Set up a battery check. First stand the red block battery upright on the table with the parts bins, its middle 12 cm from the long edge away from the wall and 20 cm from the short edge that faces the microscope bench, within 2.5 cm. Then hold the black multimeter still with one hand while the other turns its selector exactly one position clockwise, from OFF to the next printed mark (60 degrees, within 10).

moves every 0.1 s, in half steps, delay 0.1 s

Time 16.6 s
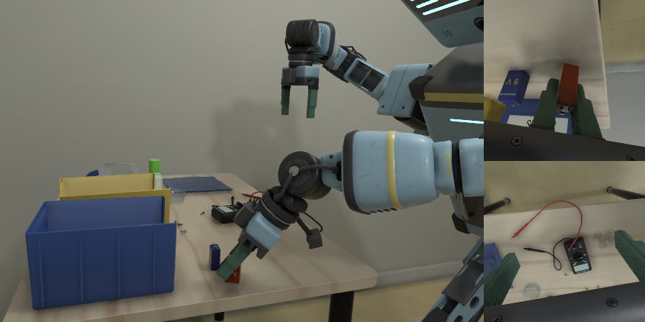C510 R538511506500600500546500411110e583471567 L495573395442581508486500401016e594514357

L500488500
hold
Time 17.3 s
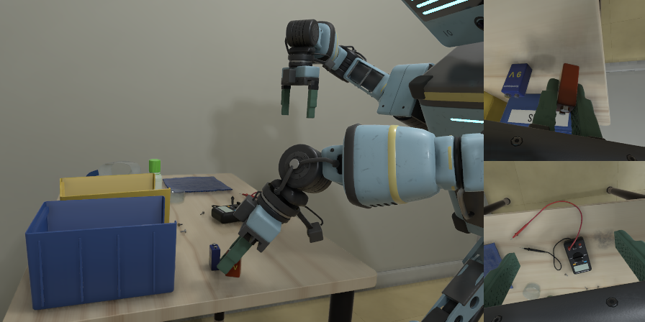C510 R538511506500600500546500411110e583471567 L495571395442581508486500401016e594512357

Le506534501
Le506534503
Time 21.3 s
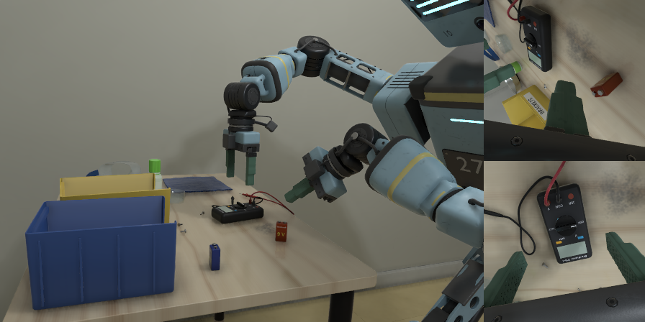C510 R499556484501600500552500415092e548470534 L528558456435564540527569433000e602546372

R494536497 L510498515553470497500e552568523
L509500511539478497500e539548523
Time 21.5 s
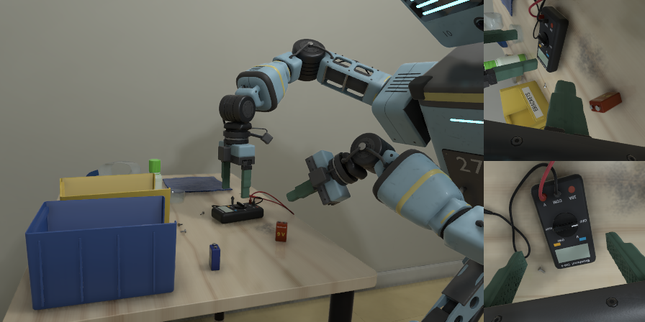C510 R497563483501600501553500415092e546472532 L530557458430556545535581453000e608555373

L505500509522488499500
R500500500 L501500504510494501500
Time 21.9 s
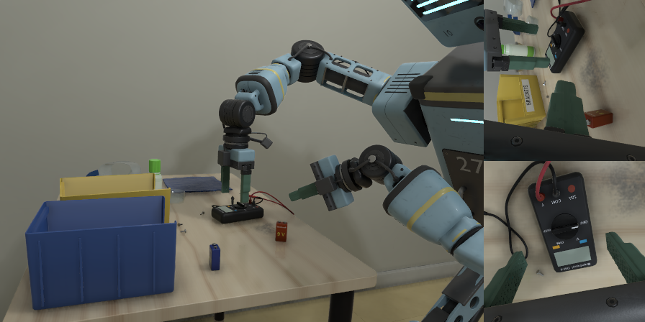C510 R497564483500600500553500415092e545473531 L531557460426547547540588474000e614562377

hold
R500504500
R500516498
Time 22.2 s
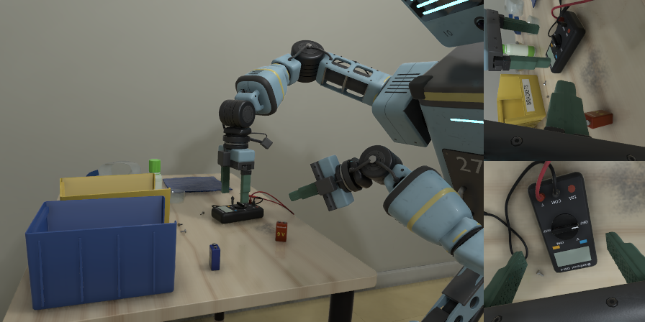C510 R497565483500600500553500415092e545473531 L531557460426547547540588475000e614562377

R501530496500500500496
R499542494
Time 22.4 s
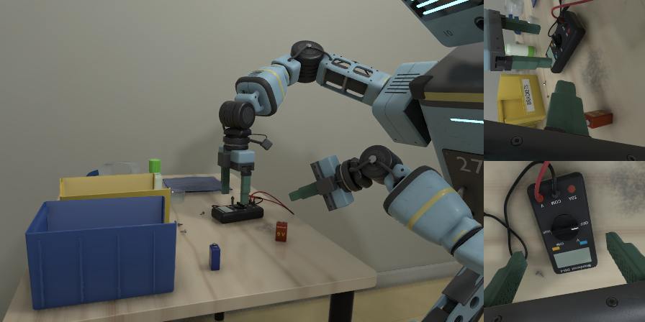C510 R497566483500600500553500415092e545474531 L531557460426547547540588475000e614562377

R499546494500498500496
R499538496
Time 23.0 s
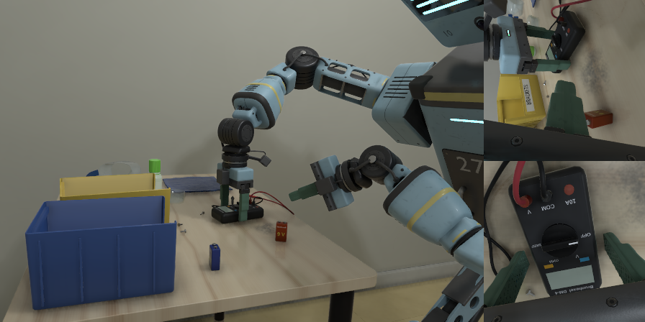C510 R496576482500600500554500416087e541478527 L531557460426547547540588474000e614562377

R500500500498500500460
R500500500498500500460
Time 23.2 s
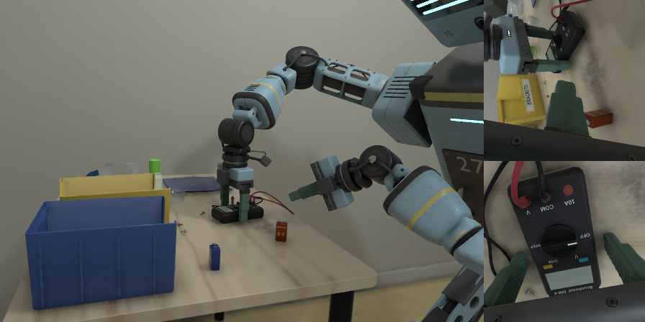C510 R496576482500600500554500416087e541478527 L531557460426547547540588474000e614562377

R500500500500500500460
R500500500500500500490
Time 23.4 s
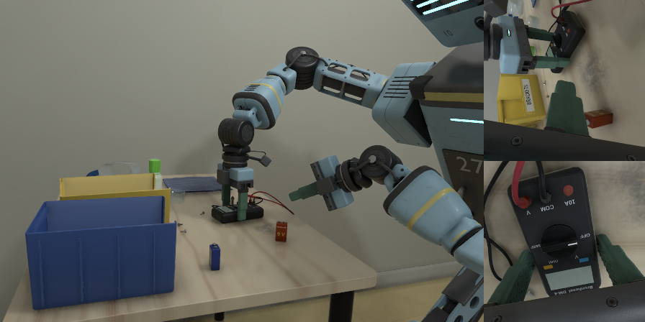C510 R497576482500600499554499416067e541478528 L531557460426547547540588474000e614562377

R500498500500498500490
R504490499500492500490
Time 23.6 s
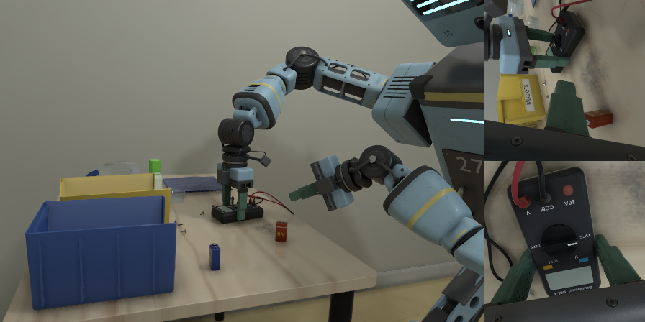C510 R497576482500600500554500416067e541478528 L531557460426547547540588474000e614562377

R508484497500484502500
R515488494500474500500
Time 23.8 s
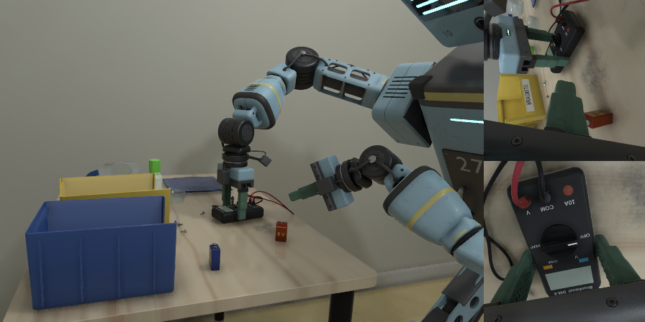C510 R497576482500600499556499417067e542478528 L531557460426547547540588474000e614562377

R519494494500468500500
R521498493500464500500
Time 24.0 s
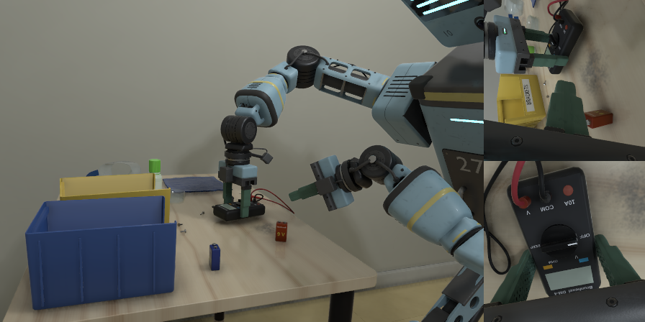C510 R498574481500600499563500422067e542477529 L531557460426547547540588474000e614562377

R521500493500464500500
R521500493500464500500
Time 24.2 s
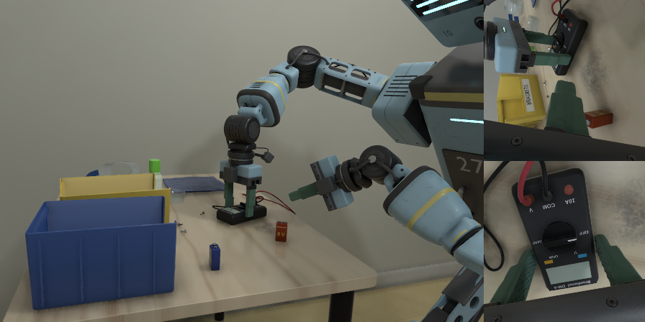C510 R501574480500600499573500432068e543477530 L531557460426547547540588474000e614562377

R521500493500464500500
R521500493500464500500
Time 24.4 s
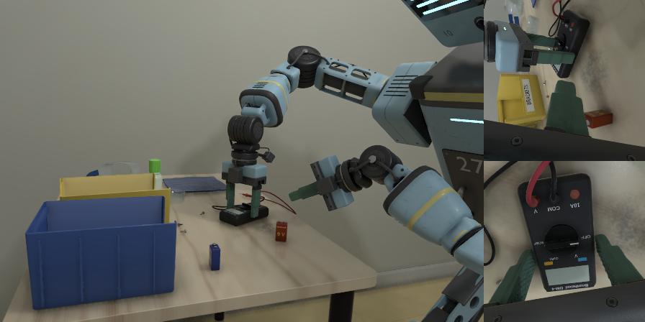C510 R503574480500600500582500442070e543477531 L531557460426547547540588474000e614562377

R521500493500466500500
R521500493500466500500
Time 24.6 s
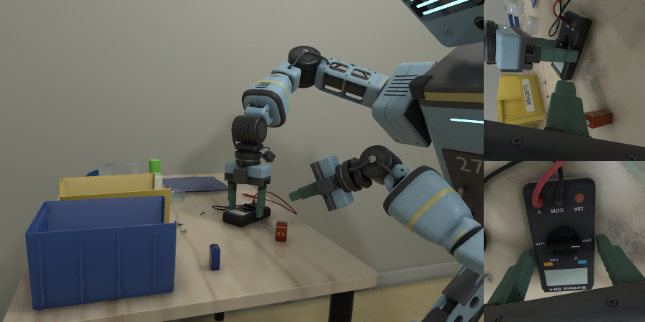C510 R505574479500600500589500454072e544477531 L531557460426547547540588474000e614562377

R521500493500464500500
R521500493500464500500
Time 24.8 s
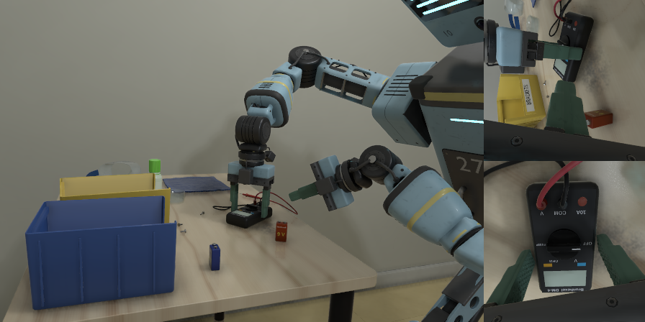C510 R507574478500600500594500466073e544477532 L531557460426547547540588474000e614562377

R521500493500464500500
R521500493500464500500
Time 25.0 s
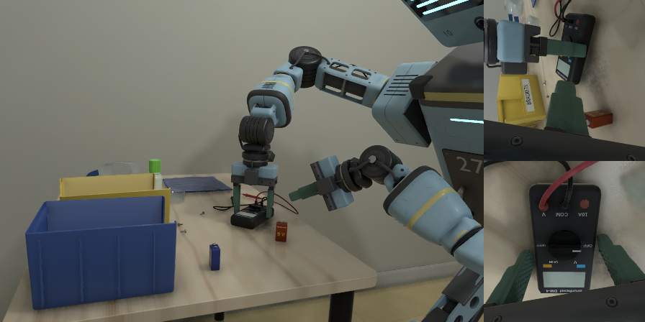C510 R510574477500600500598500479074e544477533 L531557460426547547540588474000e614562377

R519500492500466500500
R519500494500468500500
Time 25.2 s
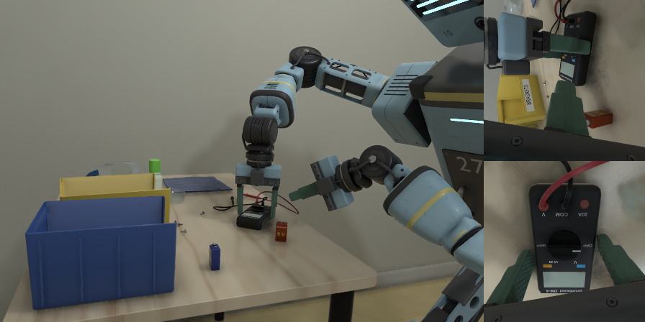C510 R512574477500600500600500493073e544477533 L531557460426547547540588474000e614562377

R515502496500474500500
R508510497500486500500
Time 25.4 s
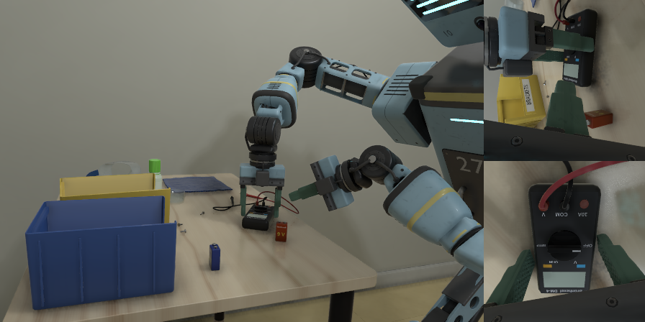C510 R514574476500600500600500505073e545477533 L531557460426547547540588474000e614562377

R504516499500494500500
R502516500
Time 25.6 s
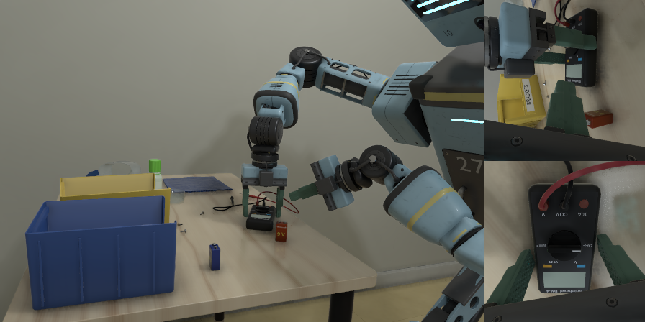C510 R515574476500600500599500511073e545477533 L531557460426547547540588474000e614562377

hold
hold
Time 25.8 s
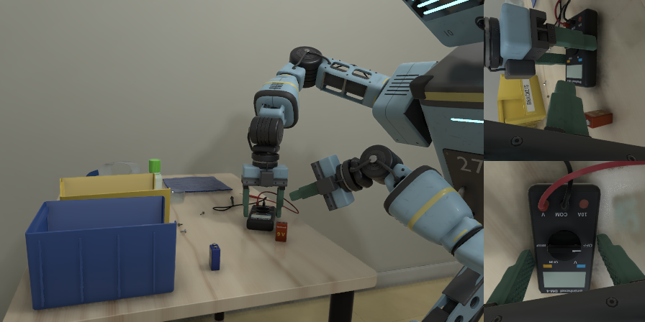C510 R515574475500600500599500512073e544477533 L531557460426547547540588474000e614562377

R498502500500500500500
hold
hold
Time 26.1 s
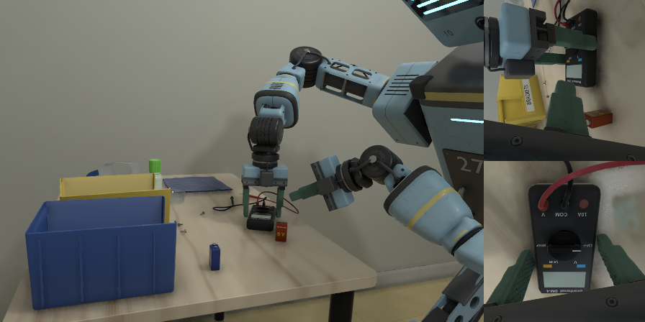C510 R515574475499600500599501512073e545477533 L531557460426547547540588474000e614562377

hold
hold
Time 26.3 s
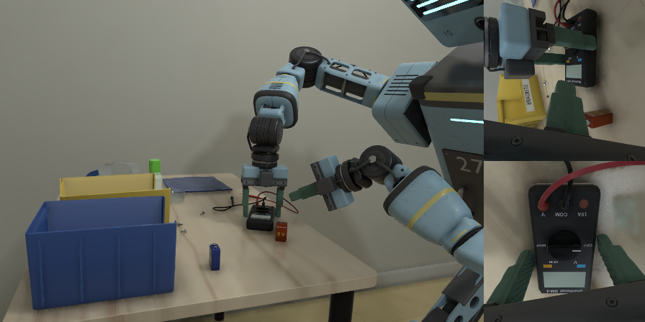C510 R515574475499600500599501512073e544477533 L531557460426547547540588474000e614562377

R500500500
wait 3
R500500500500500500513 L482506502500492500500
R500498500 L461514503500482500500
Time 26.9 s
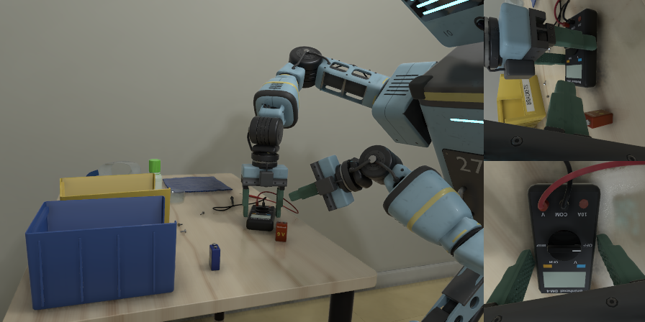C510 R515574475499600500599500512073e544477533 L531557460426547547540588474000e614562377

R500488502 L447530507500478500500
R502476502498498500500 L442546509500478500500
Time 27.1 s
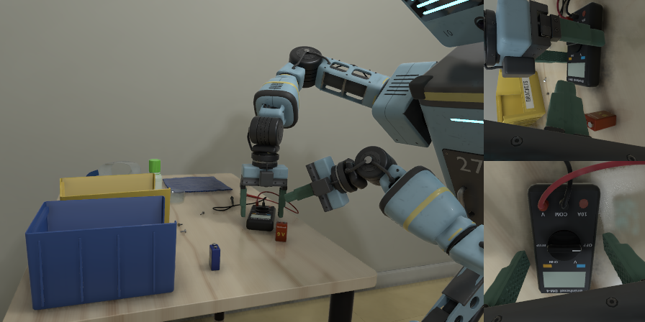C510 R515574475499600500599501512085e545477533 L528558460424547544541588476000e614562381

R501460504498484500500 L459544507500486500500e498498534
R501450506500468500500 L479532505e498498512
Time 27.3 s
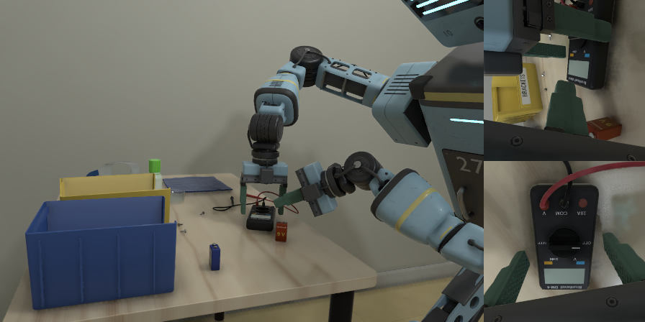C510 R515573476500600500599500512086e546476535 L522562461420547538543588480000e614562387

R501464508502448500500 L492518501
R501486510502432500477
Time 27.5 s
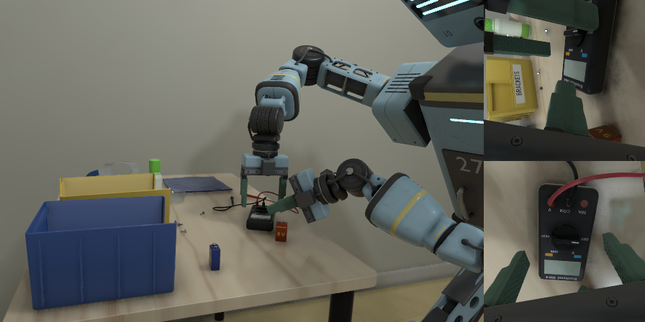C510 R515566476500600499597501524086e548475537 L518567462419547535544588481000e613561388

R499498508500426500500
R499502504500426500460
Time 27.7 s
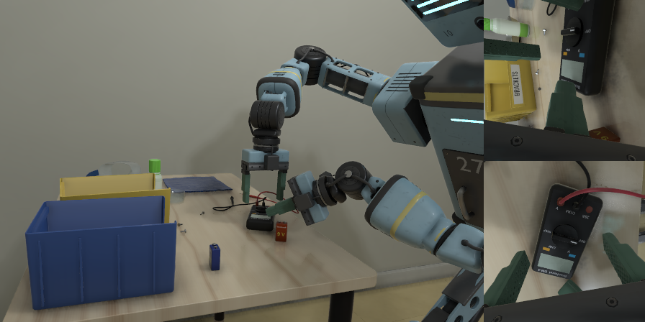C510 R515565477500600500588500547079e548475539 L518568462419547535544588481000e613562388

R500504500500424500462
R500504500500424500472
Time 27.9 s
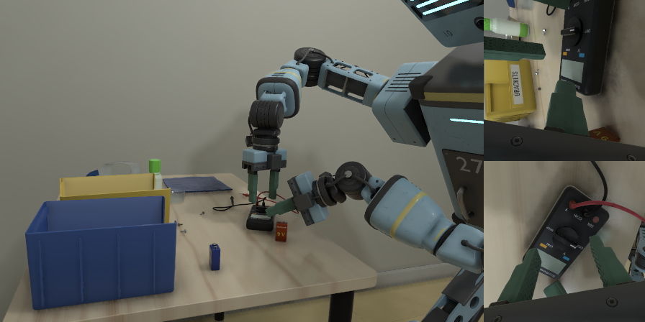C510 R515565478500600500572500570050e549476540 L518568462419547535544588481000e613562388

R498504500500428502500
R500504500500434502500
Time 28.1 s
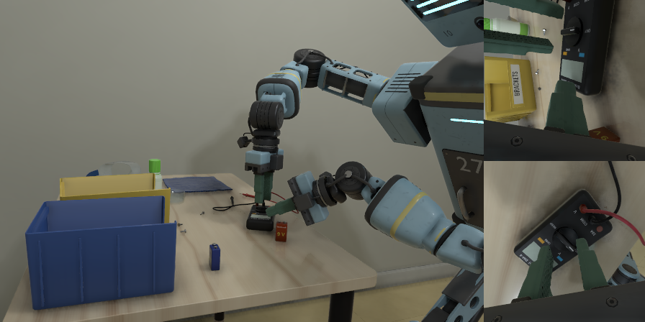C510 R515565478500600500549500587022e548477540 L518568462419547535544588481000e613562388

R500502500500450500500
R500502500500468500500
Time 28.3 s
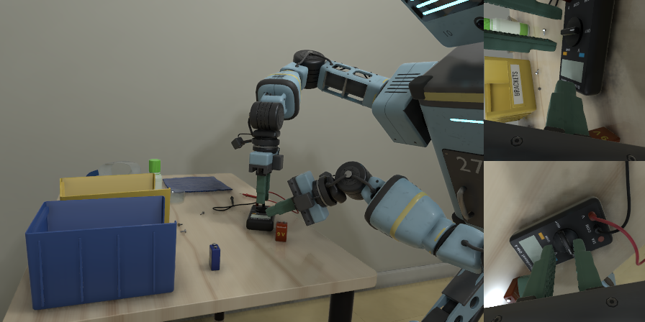C510 R515566478500600500526500597022e548478540 L518568462419547535544588481000e613562388

R500502500500484500500
hold
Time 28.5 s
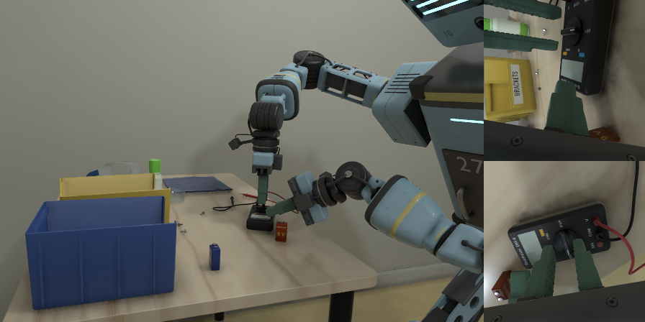C510 R515566478500600500513500599022e548478540 L518568462419547535544588481000e613562388

hold
hold
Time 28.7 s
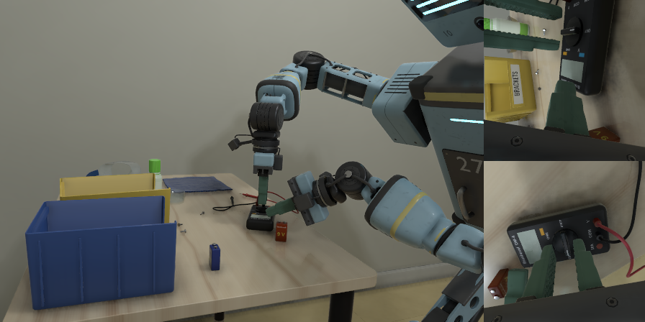C510 R515566478500600500511500599022e548479540 L518568462419547535544588481000e613562388

L500504502
L500508502
L500510500
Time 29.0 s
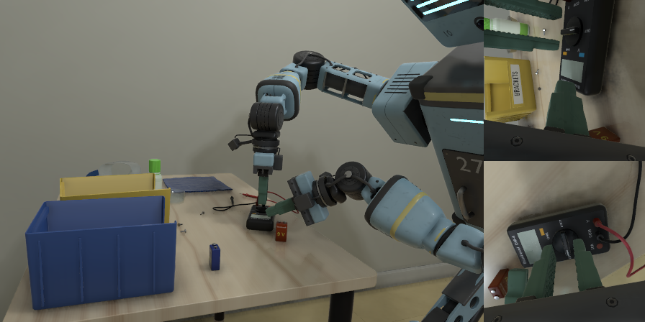C510 R515566478500600500511500599022e548479540 L518569462419547535544588481000e613562388

L500510500
L500510500
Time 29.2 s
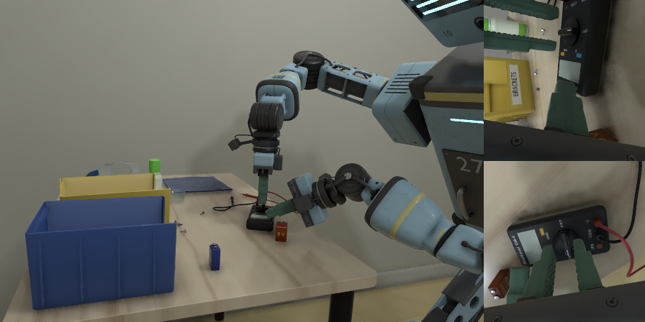C510 R515566478500600500511500599022e548479540 L518569462419547535543588481000e614562389

L502508500
L500510500
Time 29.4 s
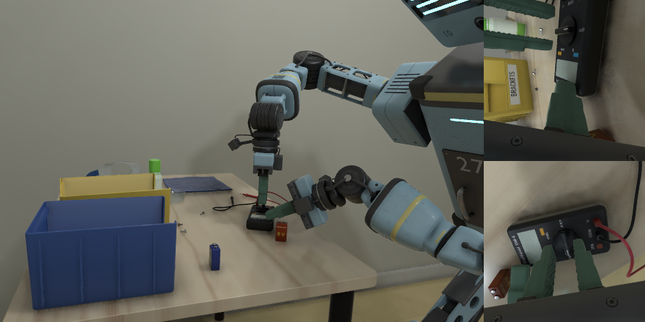C510 R515566478500600500511500599022e548479540 L517571462419547535543588481000e614562389

L500512500
hold
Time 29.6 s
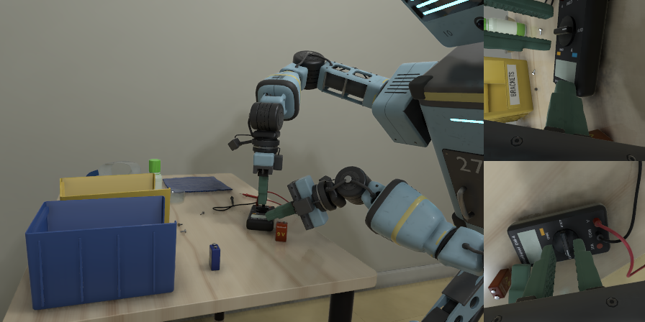C510 R515566478500600500511500599022e548478540 L518571462419547535543588481000e614563389

L500514500
hold
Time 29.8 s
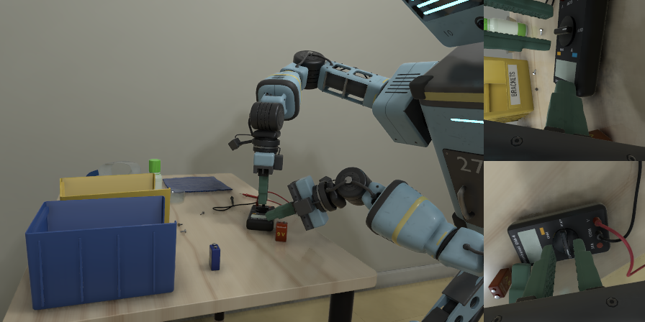C510 R515566478500600500511500599022e548478540 L518571462418546535542589482000e615563389

L500512500
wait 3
R500502500
R500506500
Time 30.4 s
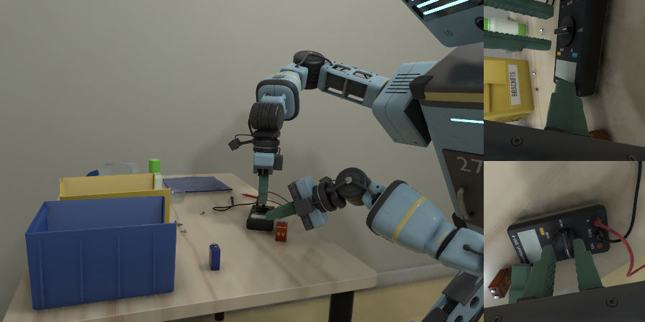C510 R515566478500600500511500599022e548479540 L518571462418546535542589482000e615563389

R500510502
R500512502
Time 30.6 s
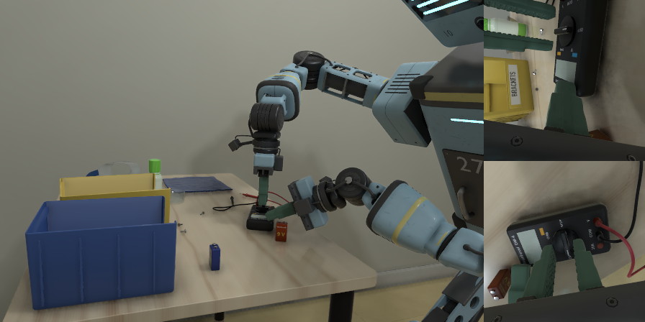C510 R516567478500600500511500599022e548479540 L518571462418546535542589482000e615563389

R500512500
R500512500
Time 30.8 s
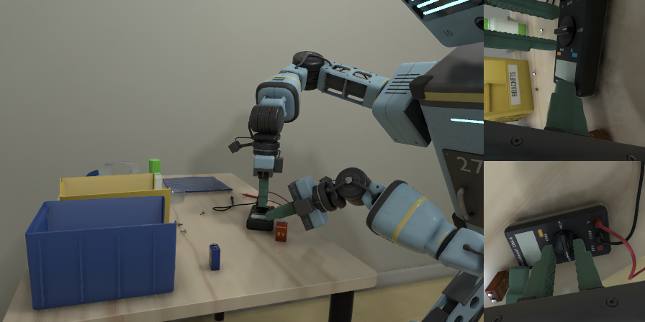C510 R516568478500600500511500599022e548479540 L518571462418546535542589482000e615563389

R498512500
R498512500
